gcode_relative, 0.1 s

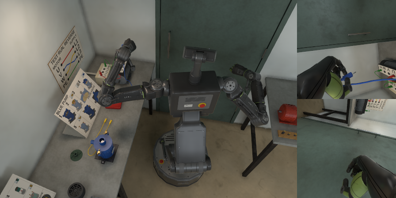R 359 -423 966, 82 -31 -47, 35 94 0, 8, tips 17 31 106, 18 64 108, 7 43 74, -10 41 66, -22 39 59. L 266 406 1293, 65 48 -59, -64 77 -7, 1, tips 19 -36 107, 19 -58 107, 7 -45 63, -10 -43 55, -22 -42 50. Base. Camera -849 276 2220, 61 0 -80, -4 -100 -3

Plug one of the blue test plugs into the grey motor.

T1 G91 G1 X0.0 Y0.0 Z0.0 A0.0 B0.0 C0.0 S8.0
T2 G91 G1 X8.4 Y6.4 Z-20.3 A-0.5 B1.9 C3.3 S0.0
